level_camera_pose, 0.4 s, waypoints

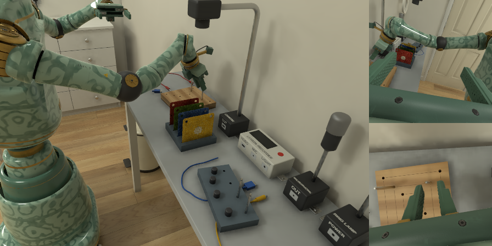R 86 458 973, 38 89 26, 58 0 -82, 24. L -284 229 1144, 44 7 -90, -89 -7 -44, 110. Base. Camera 558, 2 55 83, 100 -4 0
R522615493538589526558500418024 L429557536544507410411493456110 B500500500

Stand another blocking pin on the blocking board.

R534612458547586521536503407024
